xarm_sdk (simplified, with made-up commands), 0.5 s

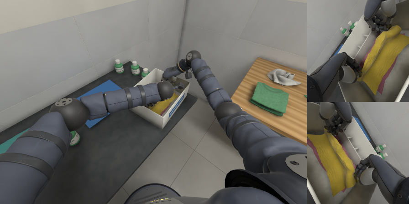R 657 -260 78, 8 -3 -100, 40 91 0, 0, tips 17 44 122, 21 58 125, 4 56 124, -12 54 122, -28 55 109. L 539 -119 78, -2 8 -100, -97 -24 -1, 0, tips 16 -42 123, 21 -55 126, 4 -53 124, -12 -49 122, -28 -51 109. Base. Head -15 50. Camera 125 -20 606, 62 -17 -77, -26 -97 0
right.set_servo_cartesian([657.3, -260.0, 77.5, -180.0, 4.7, 156.1])
right.set_gripper_position(0)
right.move_thumb(16.5, 43.9, 121.9)
right.move_index(20.9, 57.6, 124.8)
right.move_middle(3.9, 56.4, 123.6)
right.move_ring(-12.5, 53.6, 121.8)
right.move_little(-28.0, 55.4, 108.7)
left.set_servo_cartesian([539.5, -119.3, 77.8, -179.7, 4.9, -75.8])
left.set_gripper_position(0)
left.move_thumb(16.2, -41.6, 123.1)
left.move_index(21.2, -54.9, 125.8)
left.move_middle(4.1, -52.7, 123.9)
left.move_ring(-12.5, -48.8, 121.6)
left.move_little(-27.7, -50.9, 109.3)
base.move(0.0, 0.0, 0.0)
head.move(-15.1, 50.0)

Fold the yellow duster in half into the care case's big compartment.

right.set_servo_cartesian([663.3, -255.4, 73.4, -180.0, 4.9, 156.1])
right.set_gripper_position(3)
right.move_thumb(16.5, 48.5, 120.0)
right.move_index(20.4, 52.5, 123.0)
right.move_middle(3.9, 56.4, 124.2)
right.move_ring(-12.5, 54.2, 121.8)
left.set_servo_cartesian([545.1, -114.7, 73.7, -179.6, 4.9, -75.8])
left.move_thumb(16.7, -49.6, 120.0)
left.move_index(20.6, -46.8, 122.5)
left.move_middle(4.2, -51.4, 123.3)
left.move_ring(-12.5, -49.3, 121.6)
left.move_little(-27.6, -51.5, 109.3)
